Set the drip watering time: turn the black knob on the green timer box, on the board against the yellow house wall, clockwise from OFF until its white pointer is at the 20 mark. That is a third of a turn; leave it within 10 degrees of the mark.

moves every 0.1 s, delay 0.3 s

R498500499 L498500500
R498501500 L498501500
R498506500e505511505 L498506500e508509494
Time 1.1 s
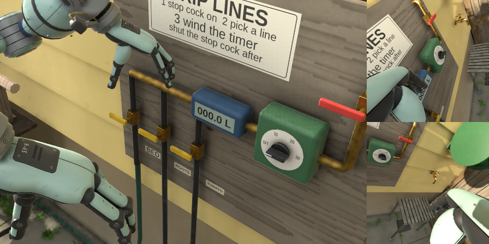C536 R470596331500600499599500511096t515488623i521606624m504606625r487607622e426583255 L480615442500600500400500490096t515512623i521394624m504394625r487393622e399609486

R498513500e505518505 L498513500e508516494
R498521500e505524505 L498521500e507523494
R499523501e504525504 L499523499e507523495
R499523500e504526504 L499523499e507524494
R498521500e505526505 L498521500e508524494
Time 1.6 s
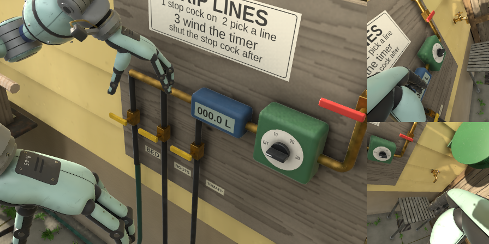C536 R470600330500600499599500511096t515488623i521606624m504606625r487607622e426586255 L479620442500600500400500490096t515512623i521394624m504394625r487393622e398612486

R497518500e505524505 L498517500e508522494
R497517500e504522505 L498517499e508521494
R498520500e504524505 L498520499e508523494
R499521500e505526505 L498521500e507524494
R499519500e505524505 L499519500e508522494
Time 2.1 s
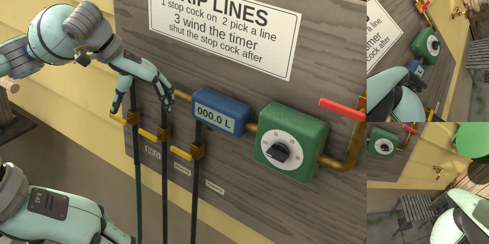C536 R470613330500600499599500511096t515488623i521606624m504606625r487607622e426598255 L480632442500600500400500490096t515512623i521394624m504394625r487393622e398624486

R498517500e504522505 L499517500e508520494
R497519500e504524505 L498519499e507522494
R498518500e505524506 L498517500e508523494
R498512500e505519506 L498512500e509518493
Re504511505
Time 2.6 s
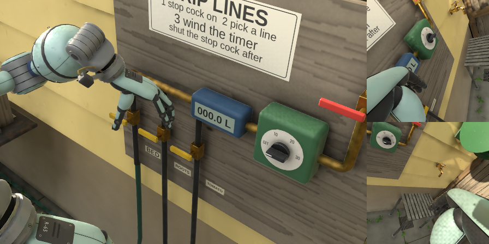C536 R470624330500600499599500511096t515488623i521606624m504606625r487607622e426609255 L480643442500600500400500490096t515512623i521394624m504394625r487393622e398635486

R498500500
hold
L498500499
hold
Lt500499500i500501500m500501500r500502500
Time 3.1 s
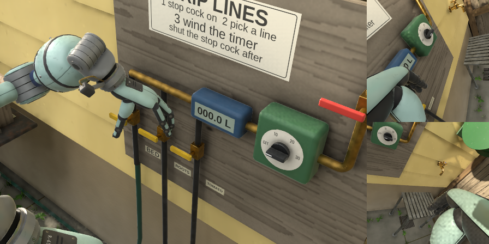C536 R470628330500600499599500511096t515488623i521606624m504606625r487607622e426616255 L480648442500600500401500490096t515512623i521394624m504394625r487393622e399642486

L505500497501500498500t500496501i500504501m500505500r500505500
L512500493503499495500t500492501i500508501m500508500r500508500
L521501488505499491500t500490501i500510501m500510500r500510500
L529501484507498488500t500489500i500511500m500511500r500511500
L536501481509497484500t500489500i500510500m500511500r500511500
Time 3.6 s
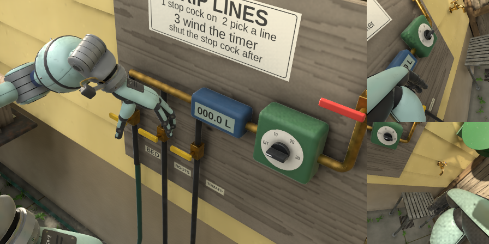C536 R470628330500600499599500511096t515488623i521606624m504606625r487607622e426616255 L481648441502600501401502490096t515510624i521397625m504397625r488397622e400642485

L541501479511496479500t500489500i500510500m500511500r500511500
L541502479513495475500t500489500i500510500m500511500r500511500e522510477
L539501479515495473500t500489500i500511500m500511500r500511500
L535500481516495472500t500489500i500511500m500512500r500511500
L533500481515495471500t500499500i500501500m500503500r500505500
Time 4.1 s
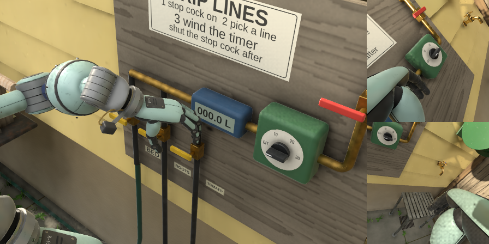C536 R470628330500600499599500511096t515488623i521606624m504606625r487607622e426616255 L501648432530594518406532487064t515493624i521414626m504413625r488413622e409644477

L531502482515494470500t500492499i500505499m500502499r500505500
L531503483515494470500t500501500i500502500m500501500r500501500
L533504483515494471500t500497500i500505500m500505500r500503500e521518458
L535505483515494472500t500499500i500501500m500500501
L531503484513495476500t501481496i500509498m500504499
